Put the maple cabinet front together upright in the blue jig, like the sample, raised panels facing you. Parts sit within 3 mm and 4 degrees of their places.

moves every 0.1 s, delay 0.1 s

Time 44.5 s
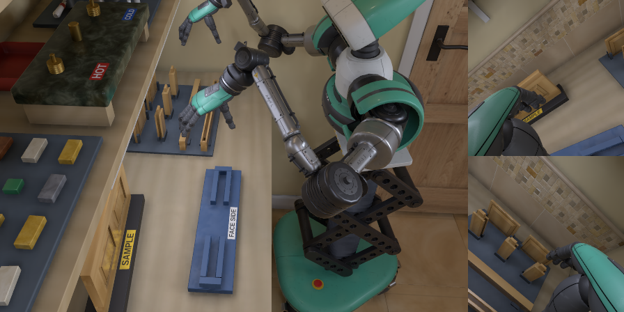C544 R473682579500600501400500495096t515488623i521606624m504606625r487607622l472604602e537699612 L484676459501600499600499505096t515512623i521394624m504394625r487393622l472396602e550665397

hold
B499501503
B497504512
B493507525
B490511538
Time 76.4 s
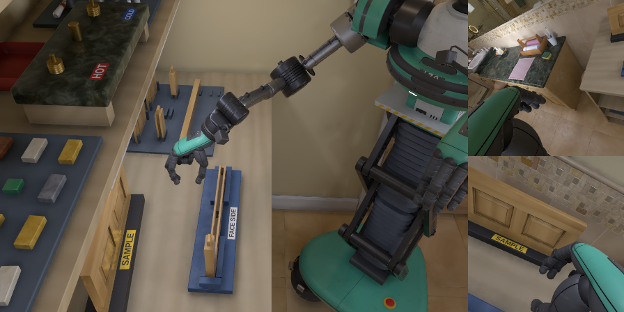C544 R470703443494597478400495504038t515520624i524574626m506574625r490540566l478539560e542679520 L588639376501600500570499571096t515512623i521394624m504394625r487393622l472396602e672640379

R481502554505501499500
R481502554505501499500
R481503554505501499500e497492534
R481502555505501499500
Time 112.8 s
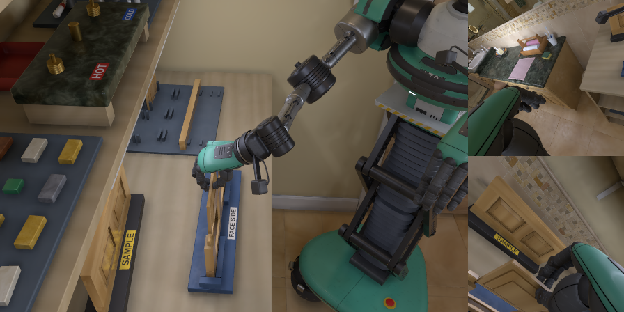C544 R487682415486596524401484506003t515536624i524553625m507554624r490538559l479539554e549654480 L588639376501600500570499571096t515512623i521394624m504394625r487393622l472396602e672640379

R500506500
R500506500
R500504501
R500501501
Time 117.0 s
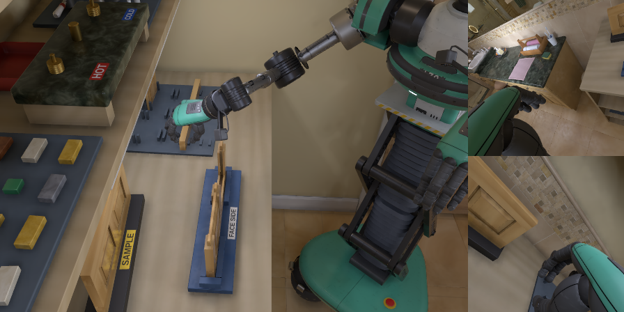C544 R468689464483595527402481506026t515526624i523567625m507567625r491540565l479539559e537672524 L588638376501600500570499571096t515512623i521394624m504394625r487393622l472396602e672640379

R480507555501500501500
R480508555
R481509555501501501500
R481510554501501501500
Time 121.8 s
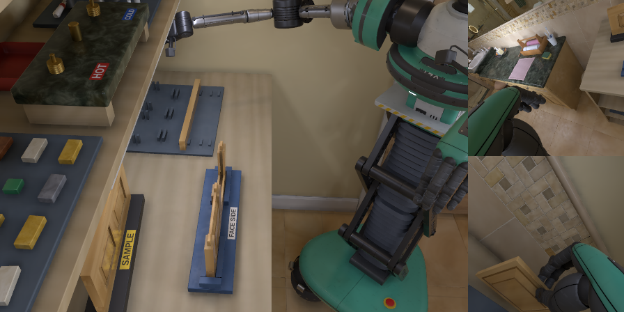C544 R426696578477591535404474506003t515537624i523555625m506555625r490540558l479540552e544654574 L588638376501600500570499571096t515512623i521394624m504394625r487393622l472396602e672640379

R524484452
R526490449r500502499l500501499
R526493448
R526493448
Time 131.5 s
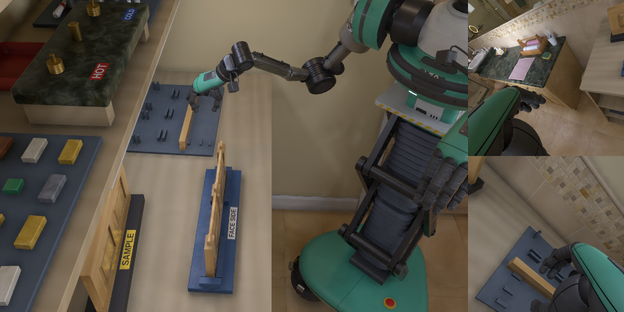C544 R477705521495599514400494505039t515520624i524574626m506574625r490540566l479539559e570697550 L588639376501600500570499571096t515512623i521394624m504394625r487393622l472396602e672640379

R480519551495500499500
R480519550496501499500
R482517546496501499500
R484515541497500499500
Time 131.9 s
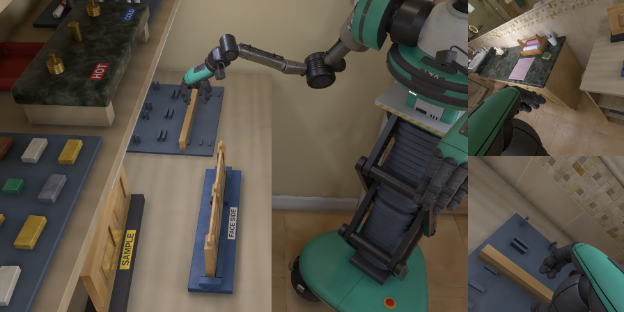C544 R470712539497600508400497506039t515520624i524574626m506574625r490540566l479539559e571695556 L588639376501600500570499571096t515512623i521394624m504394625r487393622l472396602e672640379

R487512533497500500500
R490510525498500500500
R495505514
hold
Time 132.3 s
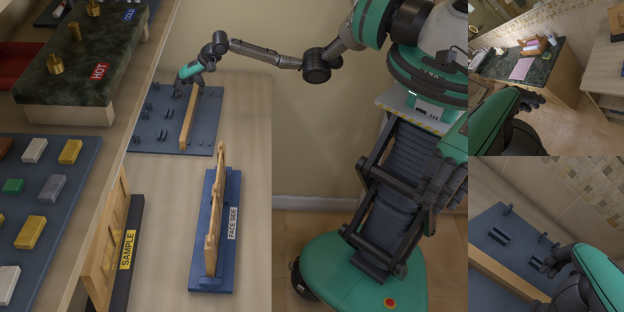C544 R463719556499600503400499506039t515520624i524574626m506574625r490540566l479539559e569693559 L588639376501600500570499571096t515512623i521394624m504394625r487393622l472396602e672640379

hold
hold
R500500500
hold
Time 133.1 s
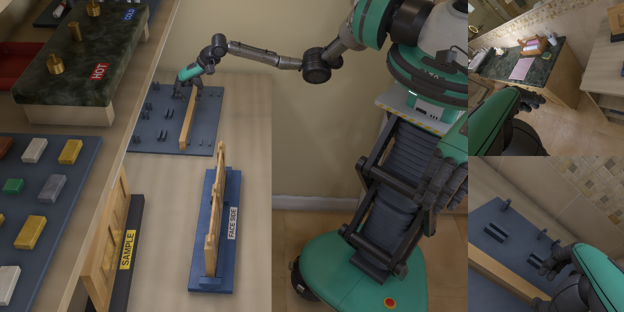C544 R463723557499600503400498507031t515524624i524569626m506570625r490540566l479539559e569693558 L588638376501600500570499571096t515512623i521394624m504394625r487393622l472396602e672640379

R498528500i500494500m500495500
R499523500t500504500i500494500m500495500
R500515500t500504500i500494500m500495500
R500508500t500504500i500494500m500495500
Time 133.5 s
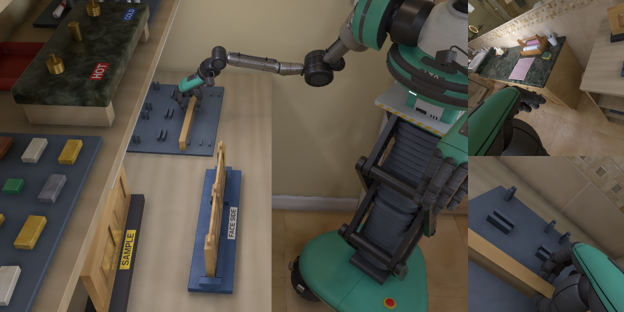C544 R462733557498600503400498507022t515527624i524563626m506565626r490540566l479539559e570694557 L588639376501600500570499571096t515512623i521394624m504394625r487393622l472396602e672640379

R500504500t500499500i500499500m500495500
Rm500495500
Rt500502499i499497499m500499499
Rt501512498i499492498m500497498r500500499
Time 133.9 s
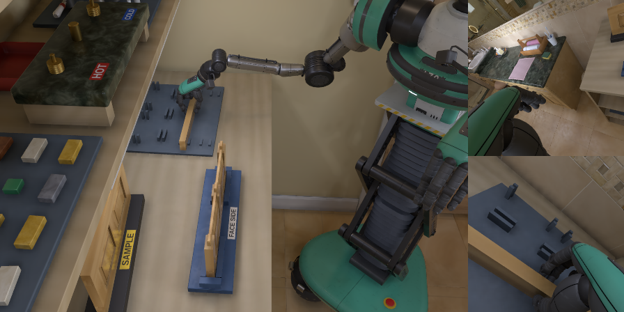C544 R462735557498600503400498507018t515527625i524561626m506560626r490540566l479539559e571695556 L588639376501600500570499571096t515512623i521394624m504394625r487393622l472396602e672640379

Rt501520495i498489497m500493496r500500497l500500497
Rt502525492i498487495m500490495
Ri497487495r500500497
Ri497486495m499489495r500500497l501500498
Rl501501498
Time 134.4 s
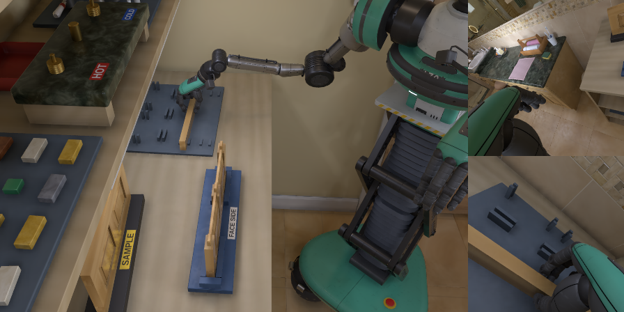C544 R462735557498600503400498507014t515530624i524559626m507559625r490540563l479539556e571695556 L588639376501600500570499571096t515512623i521394624m504394625r487393622l472396602e672640379

R501497499r500500497l501501498
R501486497r500500497l500500498
R502473491
R505466476r500501497l500500498
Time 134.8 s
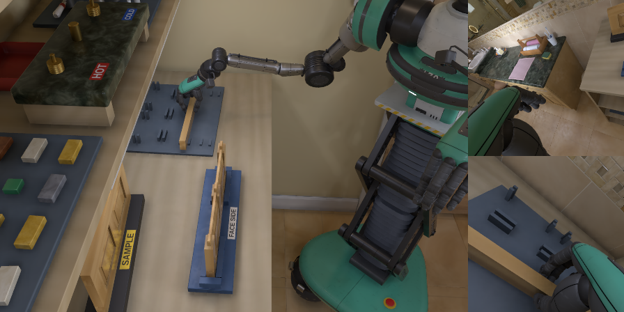C544 R462732556498600503400498507014t515530624i524559626m506559625r490540559l479540554e571695556 L588639376501600500570499571096t515512623i521394624m504394625r487393622l472396602e672640379

R509468461
R511472451
R511474448r499501499l500501499e496503488
R511476448
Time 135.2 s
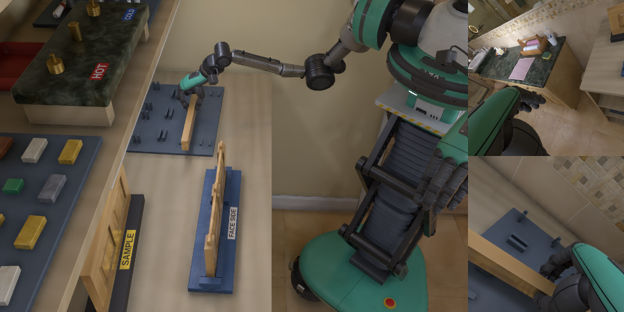C544 R466720541497600503400497507014t515530624i524559626m506559625r490541557l479540552e571696553 L588639376501600500570499571096t515512623i521394624m504394625r487393622l472396602e672640379

R511476448499499499500
R512476448r500502499l500501499
R511475448
R511475448
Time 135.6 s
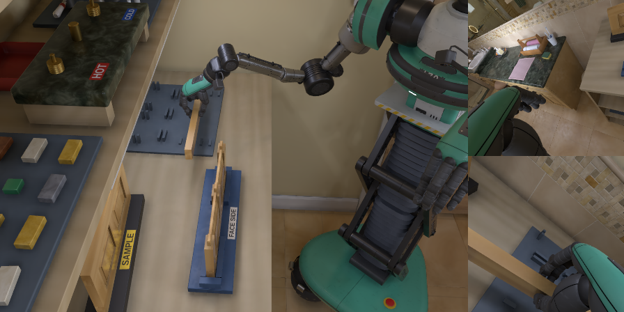C544 R471711519498600502400498507014t515530624i524559626m506559625r490542556l478542551e568697547 L588638376501600500570499571096t515512623i521394624m504394625r487393622l472396602e672640379

R511475448
R512476448
R512477449
R512477448
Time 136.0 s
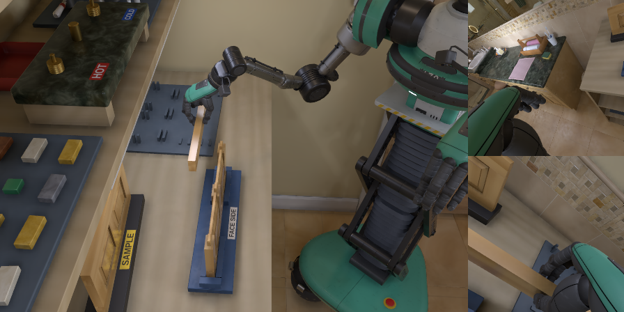C544 R475702498498600502400498507014t515530624i524559626m506559625r490543556l478542551e563696537 L588639376501600500570499571096t515512623i521394624m504394625r487393622l472396602e672640379

R511478447500499500500
R512480446
R512482446
R512485445
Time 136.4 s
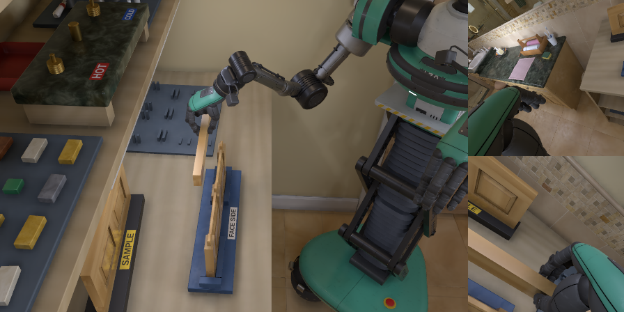C544 R480694477498600502400498506014t515530624i524559626m506559625r490543556l478542551e557693524 L588639376501600500570499571096t515512623i521394624m504394625r487393622l472396602e672640379

R512488445
R513494445499499499500
R513499446e496486472
R511504451e493486480
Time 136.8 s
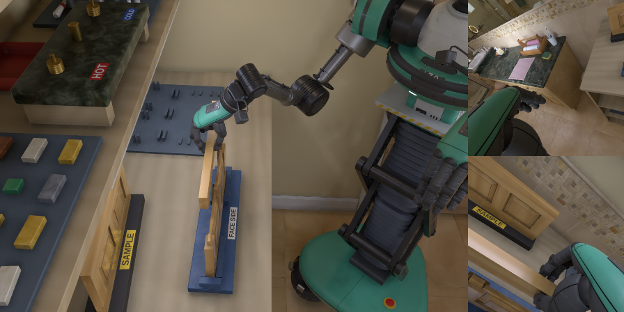C544 R485690454499600501400499506014t515530624i524559626m506559625r490543556l478542551e555688509 L588639376501600500570499571096t515512623i521394624m504394625r487393622l472396602e672640379

R509506457e492486485
R508507465e493488489
R506505473e493489492
R503502486e495493496
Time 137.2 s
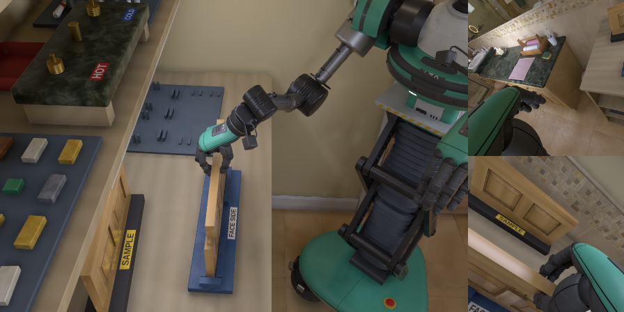C544 R489693437499600501400499505014t515530624i524559626m506559625r490543556l478542551e552682502 L588639376501600500570499571096t515512623i521394624m504394625r487393622l472396602e672640379

R501500496500500500500
Rt503524492m500490496
hold
hold
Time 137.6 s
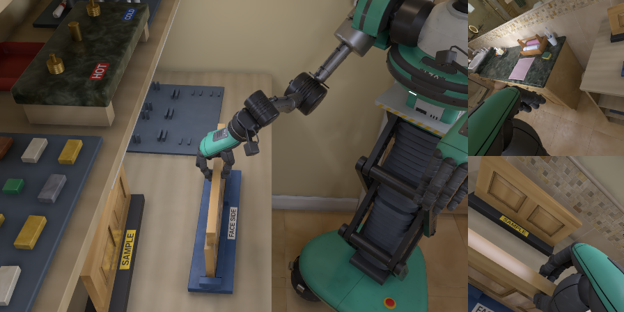C544 R489694435499600501400499505014t515530624i524559626m506559625r490543556l478542551e551680501 L588639376501600500570499571096t515512623i521394624m504394625r487393622l472396602e672640379

hold
Rr500498501l501499502
hold
Rr500498501l501498502
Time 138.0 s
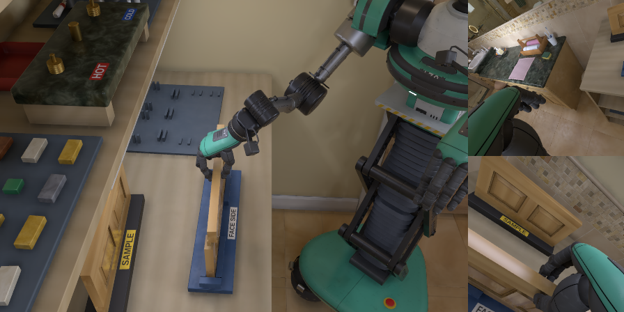C544 R489694435499600501400499505014t515530624i524559626m506559625r490542556l478541551e551680501 L588639376501600500570499571096t515512623i521394624m504394625r487393622l472396602e672640379

Rr500498501
Rr500498501l501498501
Rr500498501
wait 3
R499500500500501501500
R498500501500503502500
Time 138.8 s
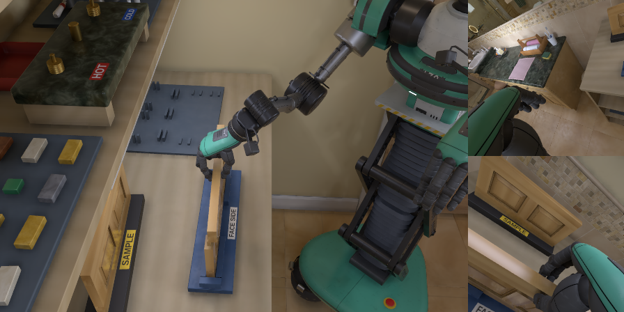C544 R489694435499600501400499505014t515530624i524559626m506559625r490538558l479539553e551680501 L588639376501600500570499571096t515512623i521394624m504394625r487393622l472396602e672640379

R497502501500503502500
R498503501500502501500
R499505501
R500505501
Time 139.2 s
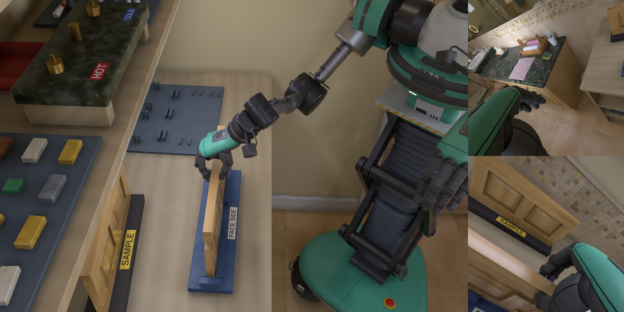C544 R488695435497600501400497508014t515530624i524559626m506559625r490538558l479539553e551680501 L588639376501600500570499571096t515512623i521394624m504394625r487393622l472396602e672640379

R500505501
R500504500
R500505500
R500505500
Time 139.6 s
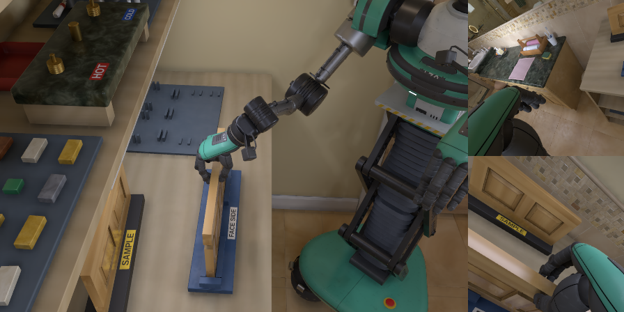C544 R488697436497600501400497509014t515530624i524559626m506559625r490538558l479539553e552681502 L588639376501600500570499571096t515512623i521394624m504394625r487393622l472396602e672640379

R500505500
R500505500
R501504500
R500503501
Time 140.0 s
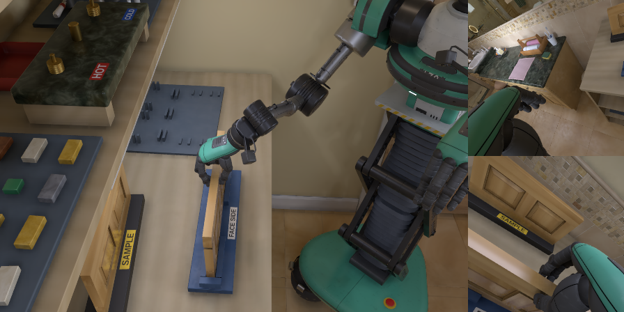C544 R488700436497600501400497509014t515530624i524559626m506559625r490538558l479539553e552682502 L588639376501600500570499571096t515512623i521394624m504394625r487393622l472396602e672640379

R500502500
R500503500
R501502500
hold
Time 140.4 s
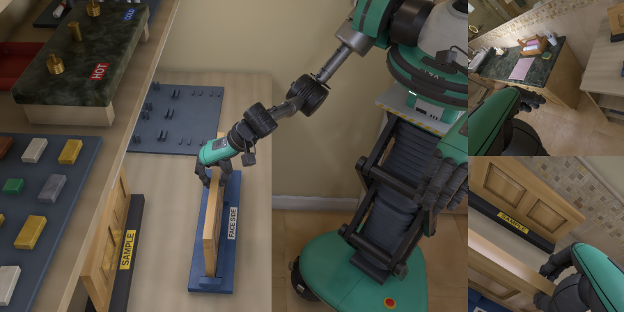C544 R488701436497600501400497509014t515530624i524559626m506559625r490538558l479539553e553682502 L588639376501600500570499571096t515512623i521394624m504394625r487393622l472396602e672640379

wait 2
Rt501512497i499493498m500495498
Rt501500500i500499500m500499500
Rt500499500i500501500m500501500
Rt500499500i500502500m500502500
Rt500499500i500502500m500503500
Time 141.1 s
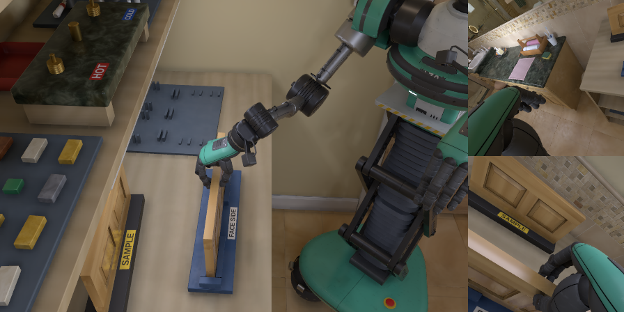C544 R488701436497600501400497509017t515528625i524560626m507560626r490538558l479539553e553683503 L588639376501600500570499571096t515512623i521394624m504394625r487393622l472396602e672640379

R500497500t500498500i500503500m500503500
R500485500t500492499i499510499m500509499r500501503l500500502
R502472500t500488499i499515499m500513499r500500503l500500503
R509463500t500485500i499518499m500517500
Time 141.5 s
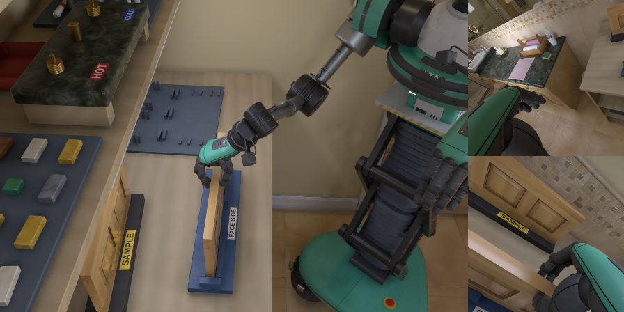C544 R488699436497600501400497509024t515525625i524564626m507565625r490539559l479539554e552682502 L588639376501600500570499571096t515512623i521394624m504394625r487393622l472396602e672640379

R519461499t500485500i500516500m500516500r500501504
R526466498t500491500l500500502
R529473498t500496500r500501503
R527480499l500500502
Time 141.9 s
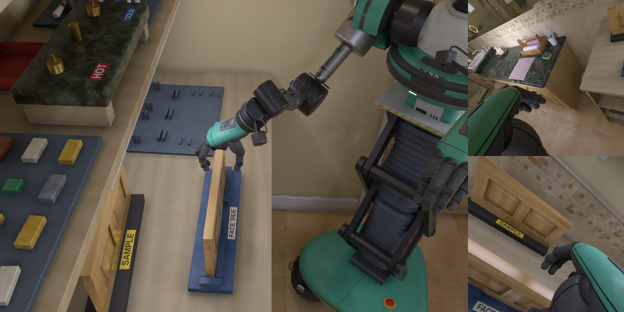C544 R493686435497600501400497509058t515509624i524583625m507582625r491539563l479539556e552679499 L588639376501600500570499571096t515512623i521394624m504394625r487393622l472396602e672640379

R521485499r500500502
R512492500t500501500l500500502
hold
hold
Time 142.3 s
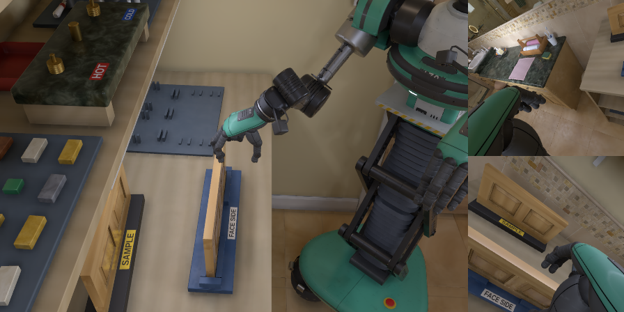C544 R502679435497600501400497509063t515507624i524585626m507585625r491540566l479539558e553679497 L588639376501600500570499571096t515512623i521394624m504394625r487393622l472396602e672640379

hold
hold
hold
hold
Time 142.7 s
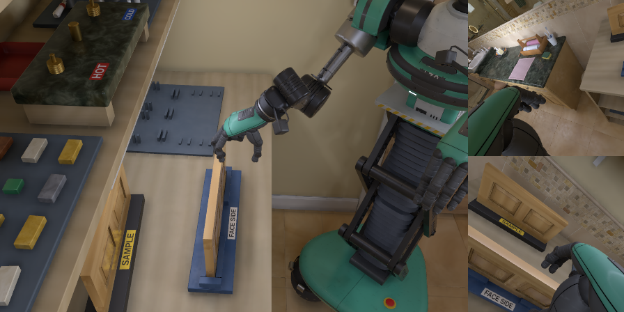C544 R503679435497600501400497509062t515508624i524585626m507585625r491540566l478539560e553679497 L588639376501600500570499571096t515512623i521394624m504394625r487393622l472396602e672640379

hold
R500500500
hold
hold
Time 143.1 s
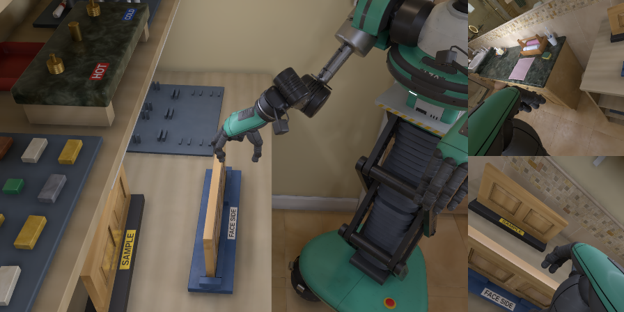C544 R503679435497600501400497509062t515508624i524585626m507585625r491540566l478539560e553679497 L588639376501600500570499571096t515512623i521394624m504394625r487393622l472396602e672640379

hold
hold
hold
hold
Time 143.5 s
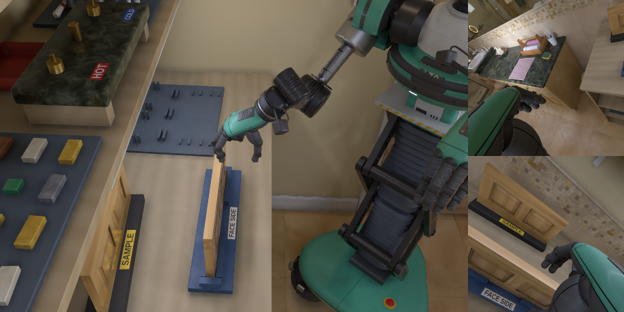C544 R503679435497600501400497509062t515508624i524585626m507585625r491540566l478539560e553679497 L588639376501600500570499571096t515512623i521394624m504394625r487393622l472396602e672640379

done
